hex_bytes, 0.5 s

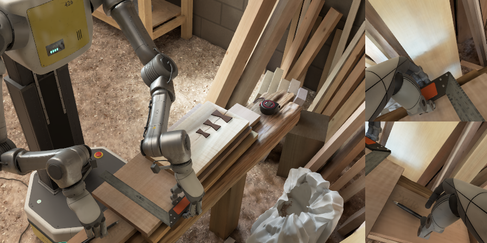R -250 1088 694, 0 100 0, 61 0 -79, 11, tips 17 32 122, 18 70 124, 7 47 80, -11 43 71. L 3 1088 777, -28 96 5, -76 -25 60, 37, tips 14 -24 135, 25 -77 136, 7 -78 135, -11 -44 69. Base. Camera 1893, 1 68 74, 100 -1 0

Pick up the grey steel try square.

7FD804804800800800E6A800800800800800800800800800800800800801824783800800800CB38117D17E87FC8447EE8008387F08007F27C2800800800
